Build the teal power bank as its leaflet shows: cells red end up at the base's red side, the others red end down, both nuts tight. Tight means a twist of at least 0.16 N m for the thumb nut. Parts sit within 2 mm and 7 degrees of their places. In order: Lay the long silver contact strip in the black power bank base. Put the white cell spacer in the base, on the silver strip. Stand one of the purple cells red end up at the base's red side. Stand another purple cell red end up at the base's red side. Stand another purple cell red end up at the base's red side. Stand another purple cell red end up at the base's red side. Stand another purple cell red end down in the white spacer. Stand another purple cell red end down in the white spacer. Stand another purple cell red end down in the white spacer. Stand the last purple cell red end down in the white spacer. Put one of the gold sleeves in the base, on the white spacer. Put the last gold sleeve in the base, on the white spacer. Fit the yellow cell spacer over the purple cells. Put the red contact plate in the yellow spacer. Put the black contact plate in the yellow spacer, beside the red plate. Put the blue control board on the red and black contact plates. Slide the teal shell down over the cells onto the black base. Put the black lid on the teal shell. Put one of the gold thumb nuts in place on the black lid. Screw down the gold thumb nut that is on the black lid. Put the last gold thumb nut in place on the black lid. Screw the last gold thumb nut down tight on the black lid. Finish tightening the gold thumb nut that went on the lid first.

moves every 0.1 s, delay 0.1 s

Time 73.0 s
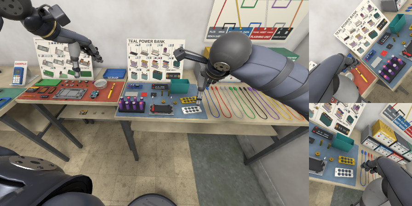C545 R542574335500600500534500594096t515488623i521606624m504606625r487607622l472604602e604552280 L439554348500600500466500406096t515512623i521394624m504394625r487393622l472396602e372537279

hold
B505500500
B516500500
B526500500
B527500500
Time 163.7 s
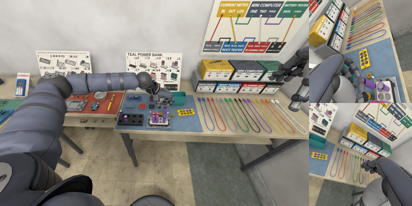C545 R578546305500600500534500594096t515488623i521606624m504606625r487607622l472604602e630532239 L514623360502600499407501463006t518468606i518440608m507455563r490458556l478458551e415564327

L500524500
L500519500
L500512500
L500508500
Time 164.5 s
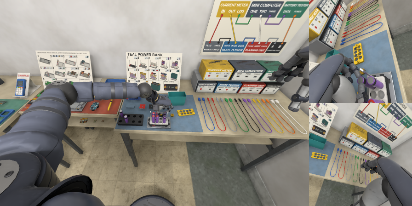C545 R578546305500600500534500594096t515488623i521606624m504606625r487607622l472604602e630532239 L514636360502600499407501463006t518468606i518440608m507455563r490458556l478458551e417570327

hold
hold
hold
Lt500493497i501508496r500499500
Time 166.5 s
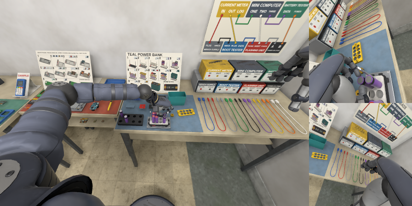C545 R578546305500600500534500594096t515488623i521606624m504606625r487607622l472604602e630532239 L514638360502600499407502463012t518472607i518436608m507455563r490458556l478458551e417571327

hold
hold
hold
hold
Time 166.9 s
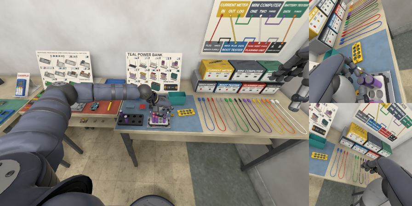C545 R578546305500600500534500594096t515488623i521606624m504606625r487607622l472604602e630532239 L514638360502600499407502463012t518472607i518436608m507455563r490458556l478458551e417571327

L500491500
L499480500t500502500i500498500
L493469500500498500500t500501500m500501504r500501502l500501501e491483499
L485465499500496500500m500502507r500501506l501502505
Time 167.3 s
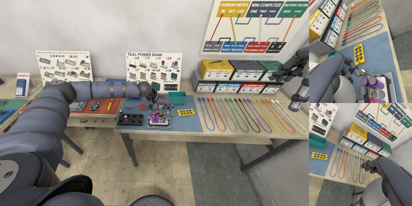C545 R578546305500600500534500594096t515488623i521606624m504606625r487607622l472604602e630532238 L512631359502600499407501462013t518473607i518435608m507455563r490458556l478459551e414567326

L471471498500493500500m500502508r500501505l500501504
L458484498500490501500i500499499m500500506l501502504
L450497498500487501500m499499505r500500502l500501504
L448507497500486501500r500500502l501501504
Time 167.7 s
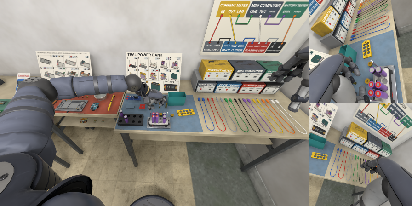C545 R578546305500600500534500594096t515488623i521606624m504606625r487607622l472604602e630532239 L499622359502600500412501452013t518473607i518434608m507457571r490459561l478461556e405563322

L448514497499485501500r500500502l500499503
L450516497499485501500m500500501r500500502l500500502
L450517497500485501500r500500502l500500501
L450517497500485501500r500500502
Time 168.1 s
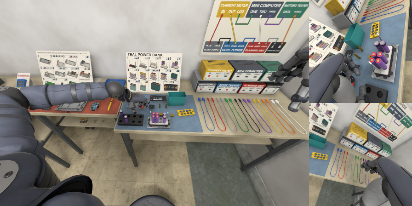C545 R578546305500600500534500594096t515488623i521606624m504606625r487607622l472604602e630532238 L477628358501600500425500434014t518473607i518433608m506456574r490459564l478461559e389563310

L454516498500487500500
L461514498500490500500
L472511499500494501500
L483507499500497501500
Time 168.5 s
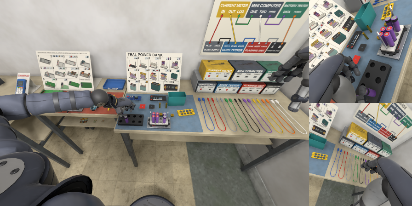C545 R578546305500600500534500594096t515488623i521606624m504606625r487607622l472604602e630532239 L459635357501600500438500422014t518473607i518433608m506456574r490459566l478461560e380561298

L492503500
L497501500500499500500
hold
hold
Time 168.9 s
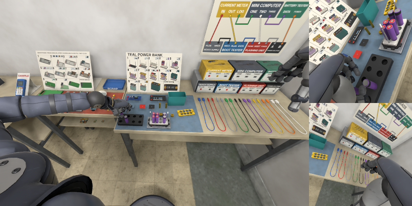C545 R578546305500600500534500594096t515488623i521606624m504606625r487607622l472604602e630532238 L456636357500600500440500420014t518473607i518433608m506456574r490459566l478461560e378561295

L501505500
L501510500
L501512500
L500511500
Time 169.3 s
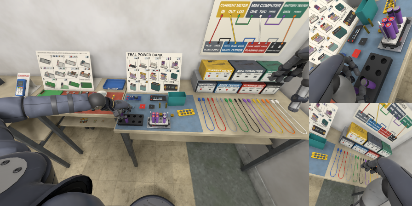C545 R578546305500600500534500594096t515488623i521606624m504606625r487607622l472604602e630532239 L456639357500600500440500420014t518473607i518433608m506456574r490459566l478461560e378561296

L500509500
L500507500
L500504500
hold
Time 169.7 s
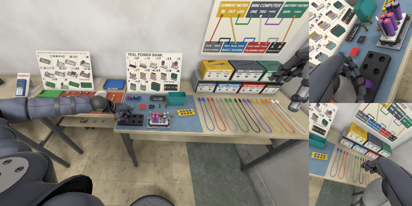C545 R578546305500600500534500594096t515488623i521606624m504606625r487607622l472604602e630532239 L456642357500600500440500420014t518473607i518433608m506456574r490459566l478461560e379563297

hold
Lt500496500i500504500
Lt500495500i500505500
hold
Lt500497500i500505500
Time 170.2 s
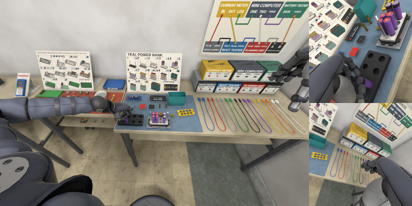C545 R578546305500600500534500594096t515488623i521606624m504606625r487607622l472604602e630532239 L456643357500600500440500420008t518470607i518437608m506456574r490459566l478461560e379563297

Lt500499500i501505500
Lt500500498i501503498m500500499
Lt500495496i501506496m500500497r500500497l501500498
Lt501490495i501508495
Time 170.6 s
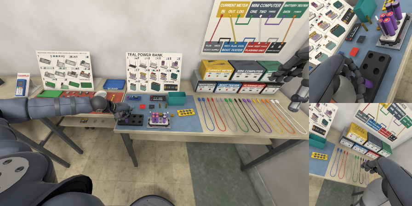C545 R578546305500600500534500594096t515488623i521606624m504606625r487607622l472604602e630532239 L456642357500600500440500420006t517469606i518440607m506456573r490459565l479461559e379563297

Lt501491496m500500497l501499497
Lt501490496i502510496m500500497r500500497l501500497
Lt501490496m500500497
Li502511495m500500497r500500497l500500498
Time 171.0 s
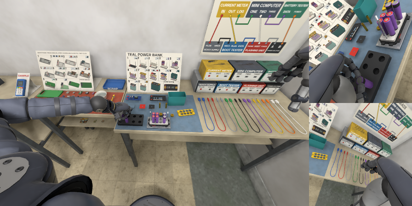C545 R578546305500600500534500594096t515488623i521606624m504606625r487607622l472604602e630532239 L456643357500600500440500420005t518468606i518439607m506456569r490460562l479461556e379563297

Lm500500497r500500497l500500498
L500498500
L500490500m500500497r500499497l500499498
L501478500
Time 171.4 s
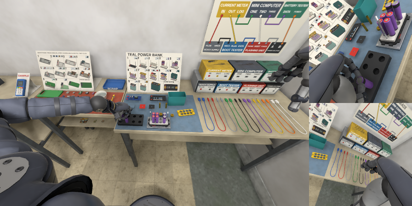C545 R578546305500600500534500594096t515488623i521606624m504606625r487607622l472604602e630532238 L456642357500600500440500420005t518468606i518440608m506456566r491460559l479461554e379563297

L508464500500498500500
L517455500500496500500m500499498r499499499l500499499e501491504
L529457501500492500500e511493517
L539463502500488501500e521500529
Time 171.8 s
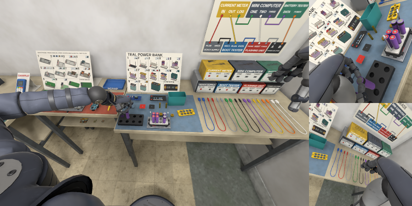C545 R578546305500600500534500594096t515488623i521606624m504606625r487607622l472604602e630532239 L461626357501600500443501418005t518468606i518440608m506456563r490458557l479459552e379560296

L546471503500484501500r500499499l500499499e530504538
L550476503500482500500e539504543
L551480502500481500500e548500545
L550484502500481500500e553501542
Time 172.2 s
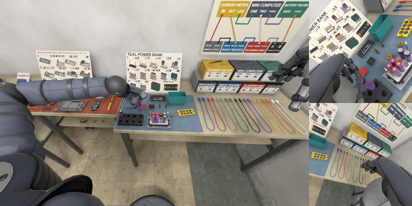C545 R578546305500600500534500594096t515488623i521606624m504606625r487607622l472604602e630532238 L483613358500600500468500405006t518468606i518440608m506455563r490457556l478458551e396560316

L551490502500481500500e558504538
L550498502500483500500e560505532
L542510501500487501500
L531520501500491501500
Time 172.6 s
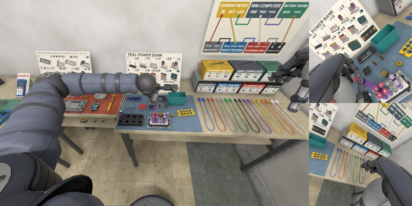C545 R578547305500600500534500594096t515488623i521606624m504606625r487607622l472604602e630532238 L501612359500600500489500401006t518468606i518440608m506455563r490457556l478458551e414562327

L516522500500495500500
L505517500
L500509500
hold
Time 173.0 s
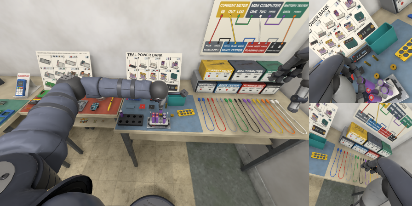C545 R578547305500600500534500594096t515488623i521606624m504606625r487607622l472604602e630532238 L508620359500600500496500400006t518468606i518440608m506455563r490457556l478458551e426566331

hold
hold
L500502500502500499500
L500506499503500498500
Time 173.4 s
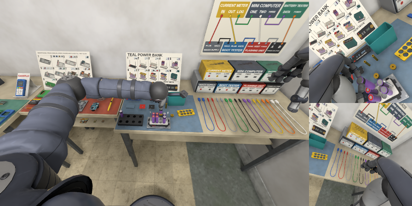C545 R578547305500600500534500594096t515488623i521606624m504606625r487607622l472604602e630532238 L508620359500600500496500400006t518468606i518440608m506455563r490457556l478458551e425567331

L499512499
L500517500501500499500
L500523500e501508499
L500525500501500500500
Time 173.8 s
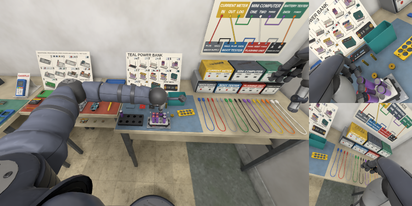C545 R578546305500600500534500594096t515488623i521606624m504606625r487607622l472604602e630532238 L508628359502600503496503400006t518468606i518440608m506455563r490457556l478458551e425570330

L500520499
L500514499
hold
hold
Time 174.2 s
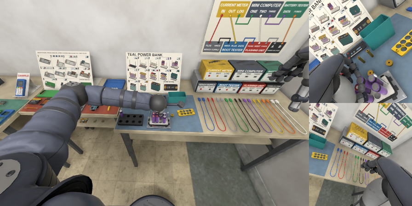C545 R578546305500600500534500594096t515488623i521606624m504606625r487607622l472604602e630532239 L508634359502600503496503400006t518468606i518440608m506455563r490457556l478458551e426573329

L500500500
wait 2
L500502500
L500505500
L500507499
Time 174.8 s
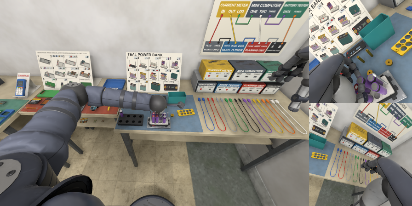C545 R578546305500600500534500594096t515488623i521606624m504606625r487607622l472604602e630532239 L508635359502600503496503400006t518468606i518440608m506455563r490457556l478458551e426573329

L500506499
L500506500
L500506500
L500504500
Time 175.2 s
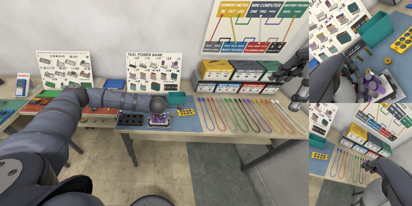C545 R578546305500600500534500594096t515488623i521606624m504606625r487607622l472604602e630532239 L508637359502600503496503400006t518468606i518440608m506455563r490457556l478458551e426575329

hold
L500500500
hold
Lt501493497i502508496
Lt500497499i500503499
Lt500501500i500499500
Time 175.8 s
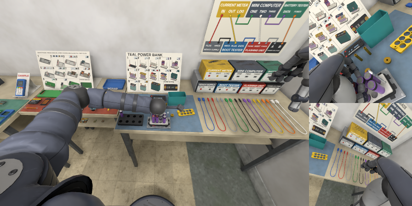C545 R578546305500600500534500594096t515488623i521606624m504606625r487607622l472604602e630532239 L508638359502600503496503400006t518468606i518440608m506455563r490457556l478458551e426576329

Lt500503500i499498500
Lt500504500i500497500
hold
Lt500501500i500498500m500500501r500500501l500500501
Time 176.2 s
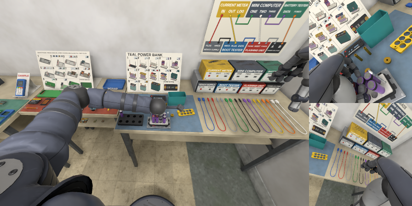C545 R578546305500600500534500594096t515488623i521606624m504606625r487607622l472604602e630532239 L508638359502600503496503400010t518471607i518437608m506455563r490457556l478458551e426576329

Lm500501505r500500503l501502503
Lm500502507r500501504l500501503
Lm500502508r500502507l501502505
Lm500500506r500501504l500501503
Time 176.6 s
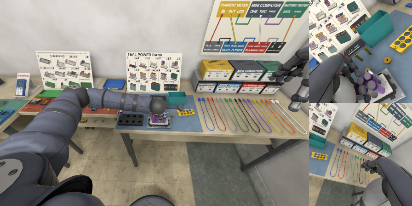C545 R578546305500600500534500594096t515488623i521606624m504606625r487607622l472604602e630532239 L508638359502600503496503400011t518472607i518435608m506457568r490458559l478459554e426576329

Lm500499504r500500504
Lr500500502l500500502
L500498500r500500502
L500490500m500500501r500500502
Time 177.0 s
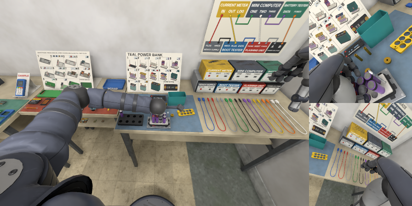C545 R578546305500600500534500594096t515488623i521606624m504606625r487607622l472604602e630532239 L508638359502600503496503400011t518472607i518435608m506456573r490459564l478461557e426575329

L498481500t500501500i500498500r500500502l501500502
L490474501500501500500r500501501e488484500
L480471502500502500500e477480497
L466478504499505500500e462483489
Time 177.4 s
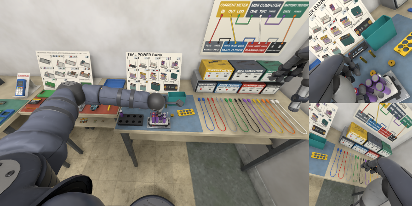C545 R578546305500600500534500594096t515488623i521606624m504606625r487607622l472604602e629532238 L505630360502600504495504400013t518472606i518433608m506456574r490460566l479461559e423572329

L453489506499507500500e451487480
L447499508499509500500e447490473
L446507507499509501500e450490470
L447511507499509501500
